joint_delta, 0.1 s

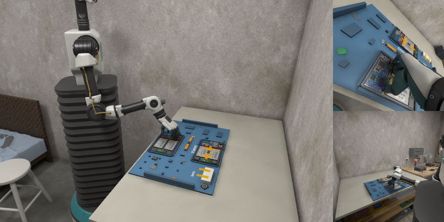R joints 0 15 102 -3 -74 34, 428 -349 20, -7 4 -100, 86 -50 -8, 18, tips 17 24 107, 16 71 110, 7 44 74, -10 40 66, -21 39 60. Torso joints 458. Base. Camera 226 -1459 682, 15 90 -40, 99 -16 0

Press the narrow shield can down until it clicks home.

R503506518508475496506t500500500i498511503m500500501r500500500l500500500
